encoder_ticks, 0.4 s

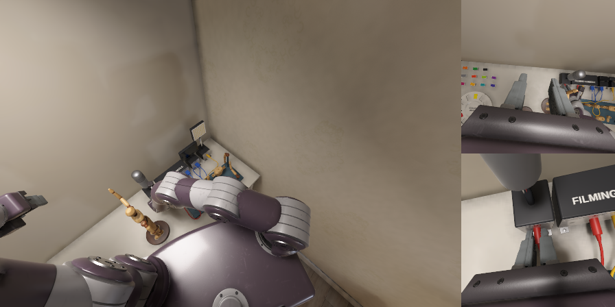R joints -52 79 17 61 50 -19 152, 453 226 43, 54 28 -79, 46 -89 0, 13. L joints 52 -12 10 129 41 27 117, 323 423 477, 54 22 -82, 38 -93 0, 40. Torso joints 820. Base. Camera 10 -21 925, 54 -20 -82, -34 -94 0
1454,2951,2247,2742,2616,1829,3777,13,2643,1912,2163,3521,2511,2351,3380,40,820,0,0,2048

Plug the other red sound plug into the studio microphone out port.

1455,2948,2244,2745,2619,1830,3772,24,2643,1912,2164,3520,2511,2351,3379,40,820,0,0,2048
